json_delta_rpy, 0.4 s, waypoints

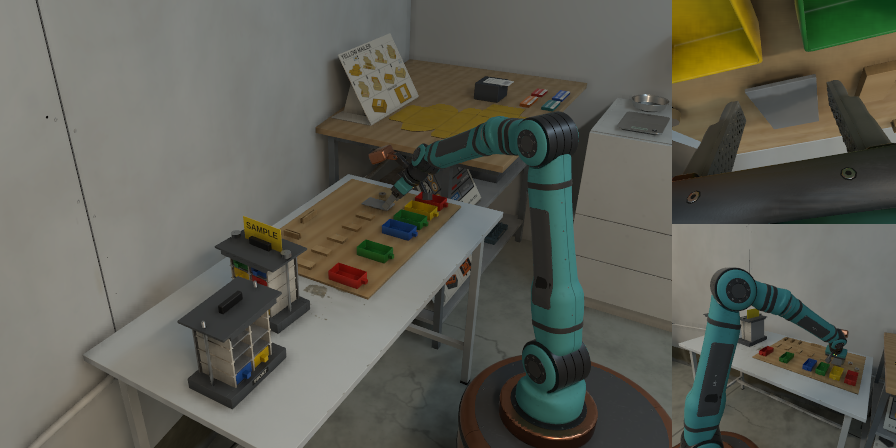R 570 -559 46, 53 -21 -82, 37 93 0, 68. Base. Camera 350 1400 1045, 18 -86 -48, -98 -20 -2

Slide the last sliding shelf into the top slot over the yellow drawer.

{"arm": {"position": {"x": 5.1, "y": -1.4, "z": -18.5}, "rotation": {"roll": -0.2, "pitch": -0.5, "yaw": -0.1}}}
